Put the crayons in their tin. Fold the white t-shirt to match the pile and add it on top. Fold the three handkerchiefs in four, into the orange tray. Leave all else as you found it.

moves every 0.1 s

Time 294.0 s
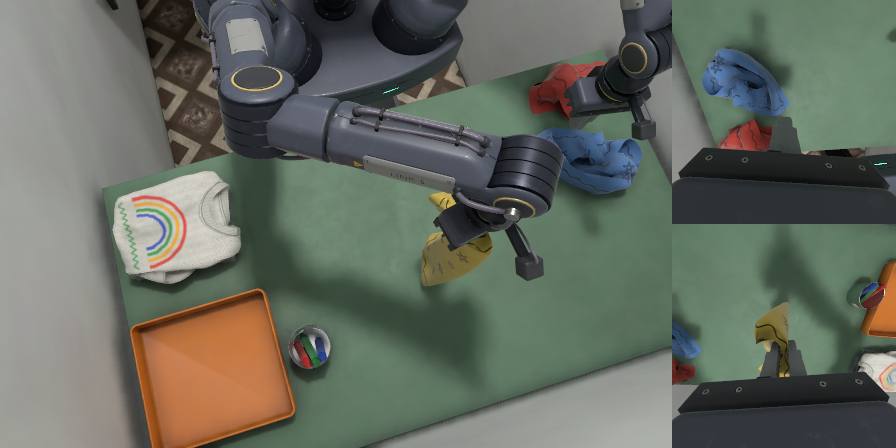C575 R544682293494600496413493452007e475638322 L609708351499600500401499488000e581602408

R465483497499487501504e471482506
R466484497499487502500
R466484497499486502500
R466484497499487502500
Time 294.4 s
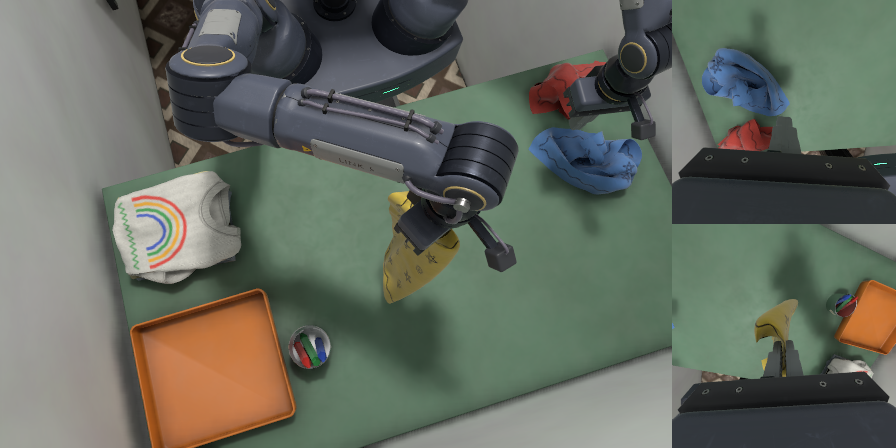C575 R530674291493600493425490435004e462631325 L609708351499600500401499488000e581602408

R466484497499487502504e474484512
R465484497499486502500e474484514
R466484497499486501500e474489512
R466487495499487501500e474494510
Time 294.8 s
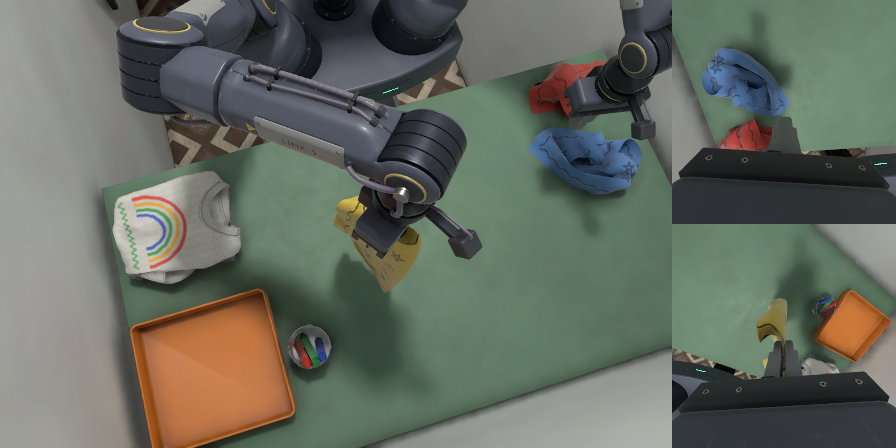C575 R515668290493599490441488421004e450625330 L608708351499600500401499488000e581602408

R465491493498487502500e474495509
R465495491498486502500e473497509
R465497490498486501500e473498510
R465499489498487500500e474500510
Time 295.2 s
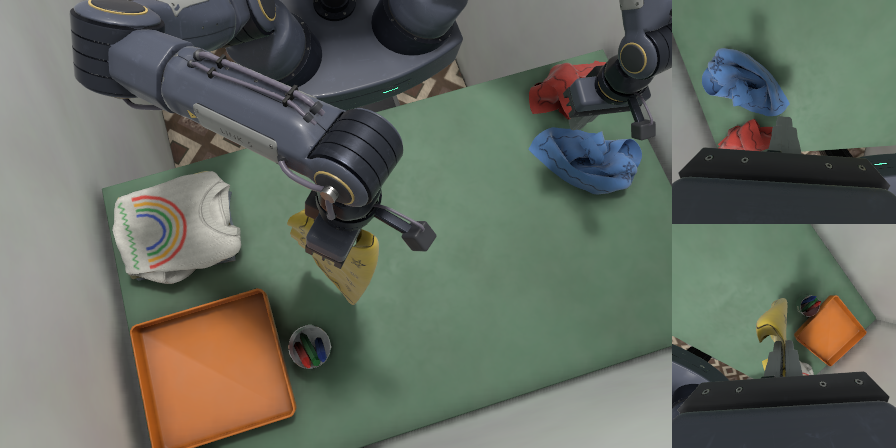C575 R499665285494599486459484410004e438623335 L608708351499600500401499488000e581602408

R464499489498487501500
R464499489498486501500
R465499489498486501500
R465500489498487501500
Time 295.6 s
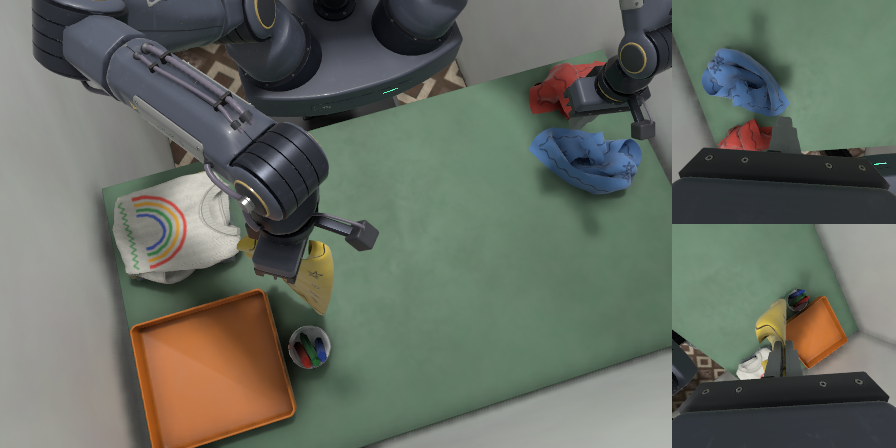C575 R484665280496598482478481404004e427622340 L608708351500600500401499488000e581603408

R465499488498487501500e478504509
R465500488498487500500
R466501488498487500500
R466503488498488501500
